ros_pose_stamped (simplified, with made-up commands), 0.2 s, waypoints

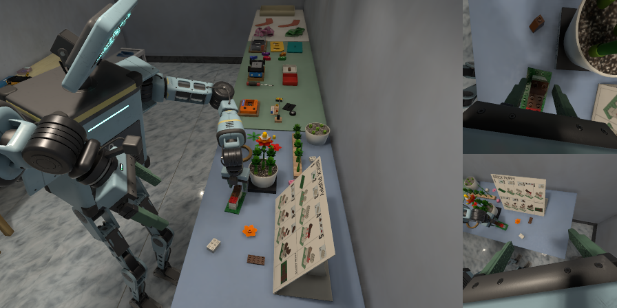R 528 -245 1325, 40 41 -82, 71 -70 0, 110. L 430 275 847, -3 22 -98, 98 19 1, 52. Base. Camera 855 -510 1753, -39 67 -63, 88 47 -3
right_pose: {position: {x: 0.5277, y: -0.2447, z: 1.3249}, orientation: {x: -0.880, y: -0.367, z: -0.278, w: 0.117}}
right_gripper: {position: 0.1100}
left_pose: {position: {x: 0.4300, y: 0.2754, z: 0.8471}, orientation: {x: -0.633, y: -0.766, z: -0.074, w: 0.082}}
left_gripper: {position: 0.0518}
base: {forward: 0.0000, left: 0.0000, turn_left: 0.000}

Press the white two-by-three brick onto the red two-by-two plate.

right_pose: {position: {x: 0.5279, y: -0.2446, z: 1.3244}, orientation: {x: -0.880, y: -0.367, z: -0.278, w: 0.117}}
left_pose: {position: {x: 0.4300, y: 0.2731, z: 0.8562}, orientation: {x: -0.638, y: -0.762, z: -0.076, w: 0.083}}
base: {forward: 0.0000, left: -0.0001, turn_left: 0.000}
